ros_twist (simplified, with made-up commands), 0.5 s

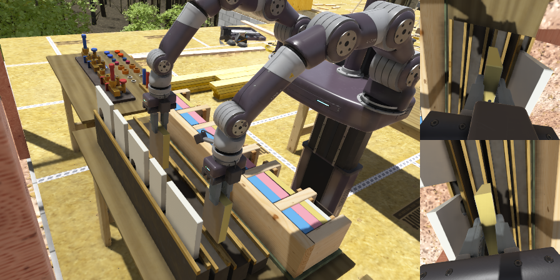R 550 -232 302, 0 -1 -100, -100 1 0, 23. L 554 127 300, 0 0 -100, 100 0 0, 23. Base. Camera 931 557 841, -50 -67 -55, -83 55 10

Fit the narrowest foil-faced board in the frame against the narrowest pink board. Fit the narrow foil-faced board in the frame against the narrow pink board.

right_twist: {linear: {x: -0.187, y: -0.129, z: 0.015}, angular: {x: 0.00, y: 0.00, z: 0.00}}
right_gripper: {position: 0.017}
left_twist: {linear: {x: -0.185, y: -0.124, z: 0.016}, angular: {x: 0.00, y: 0.00, z: 0.00}}
left_gripper: {position: 0.017}
cmd_vel: {linear: {x: 0.000, y: 0.000}, angular: {z: 0.000}}
